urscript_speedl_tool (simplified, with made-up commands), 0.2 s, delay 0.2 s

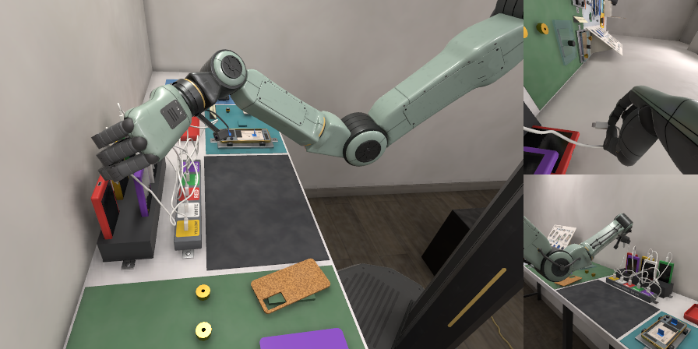R -227 306 385, -86 48 -19, 10 -20 -97, 0, tips 22 49 128, 27 61 130, 8 54 76, -14 52 68. Base. Camera 532, 5 61 79, 100 -9 0

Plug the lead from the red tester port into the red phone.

speedl(in_tool([-0.002, -0.065, 0.045, 0.00, 0.00, 0.00]), a=5)
rq_move(255)
set_thumb([0.000, 0.000, 0.000])
set_index([0.000, 0.000, 0.000])
set_middle([0.000, 0.000, 0.000])
set_ring([0.000, 0.000, 0.000])
set_base([0.000, 0.000, 0.00])
